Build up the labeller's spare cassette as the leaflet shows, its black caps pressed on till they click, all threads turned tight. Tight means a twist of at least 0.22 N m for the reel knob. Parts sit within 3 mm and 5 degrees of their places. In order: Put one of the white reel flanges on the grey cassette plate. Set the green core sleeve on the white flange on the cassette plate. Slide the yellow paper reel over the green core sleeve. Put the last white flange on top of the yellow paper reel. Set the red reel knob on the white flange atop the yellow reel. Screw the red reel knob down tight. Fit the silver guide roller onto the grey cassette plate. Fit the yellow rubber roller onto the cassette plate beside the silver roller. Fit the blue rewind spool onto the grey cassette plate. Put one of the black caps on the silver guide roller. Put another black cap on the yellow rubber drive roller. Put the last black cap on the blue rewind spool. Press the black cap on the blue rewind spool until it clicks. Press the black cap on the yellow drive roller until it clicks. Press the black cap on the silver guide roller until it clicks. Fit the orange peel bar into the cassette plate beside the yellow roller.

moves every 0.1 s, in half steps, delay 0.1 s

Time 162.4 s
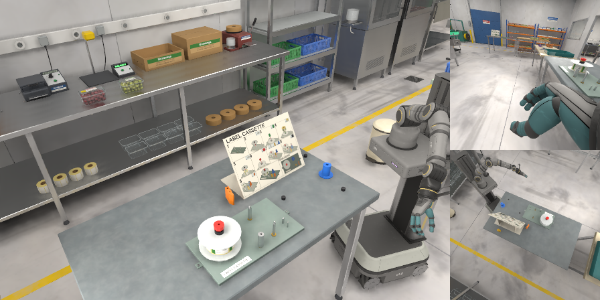C533 R671729458519579442405500469032t512517604i518561605m503562606e714669565

B512445561
B511449557
B510453552
B509457547
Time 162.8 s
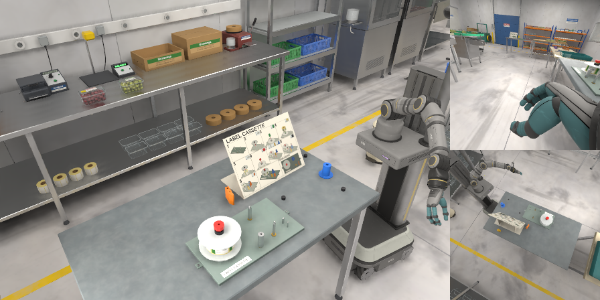C533 R691729470530579446412500452032t512517604i518561605m503562606e714669583

B507462542
B506467536
B505472530
B504477525
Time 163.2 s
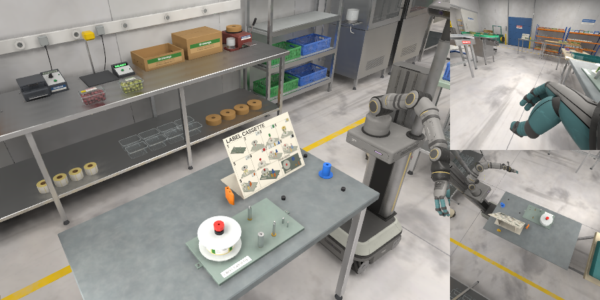C533 R703729481536579451419500441032t512517604i518561605m503562606e711669596

B503483519
B502488513
B501494507
hold
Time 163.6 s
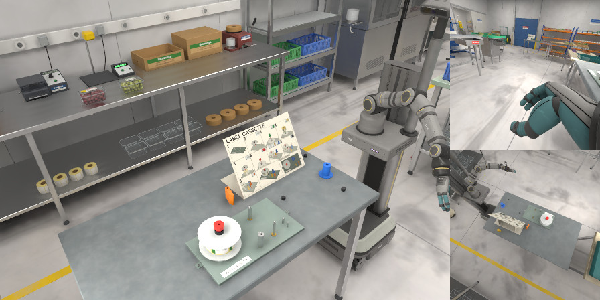C533 R708729487539579453423500436032t512517604i518561605m503562606e709669602

hold
hold
hold
R486498515499500499500
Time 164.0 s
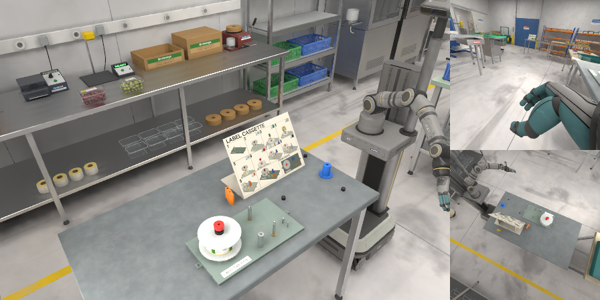C533 R709729487539579453423500436032t512517604i518561605m503562606e709669602

R470502529496500496500t500499500i500501500
R444504554493502493500
R422506577491502492500i500502500m500501499
R405508595488502489500i500501500
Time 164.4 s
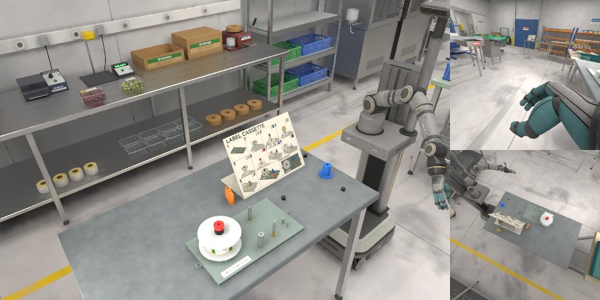C533 R704729491541577451423500436033t512516604i518562605m503562606e708664605

R395508605487502490500t500499501i500501500
R396510610487502490500m500501500
R398510610487504490500t501499500i500501500m500501500
R400510612488504489500e431460553
